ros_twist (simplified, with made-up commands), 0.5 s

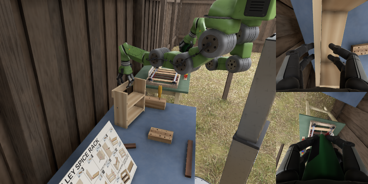R 527 -397 448, 46 -19 -87, 69 69 21, 17, tips 20 -16 145, 18 18 145, -18 18 146, -18 -18 145. L 684 110 257, 1 -2 -100, -97 -23 -1, 35, tips 18 25 146, 18 -26 146, -18 -27 147, -18 25 147. Base. Camera -171 979 790, 58 -69 -43, -75 -66 3

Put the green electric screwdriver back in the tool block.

right_twist: {linear: {x: 0.041, y: 0.050, z: -0.054}, angular: {x: -0.03, y: 0.04, z: 0.09}}
right_gripper: {position: 0.002}
right_thumb: {thumb_x: 0.000, thumb_y: 0.000, thumb_z: 0.000}
right_index: {index_x: 0.000, index_y: 0.000, index_z: 0.000}
right_middle: {middle_x: 0.000, middle_y: 0.000, middle_z: 0.000}
right_ring: {ring_x: 0.000, ring_y: 0.000, ring_z: 0.000}
left_twist: {linear: {x: 0.020, y: 0.001, z: 0.065}, angular: {x: 0.00, y: 0.00, z: 0.00}}
left_gripper: {position: 0.031}
left_thumb: {thumb_x: 0.000, thumb_y: 0.000, thumb_z: 0.000}
left_index: {index_x: 0.000, index_y: 0.000, index_z: 0.000}
left_middle: {middle_x: 0.000, middle_y: 0.002, middle_z: 0.000}
left_ring: {ring_x: 0.000, ring_y: 0.000, ring_z: 0.000}
cmd_vel: {linear: {x: 0.000, y: 0.000}, angular: {z: 0.000}}
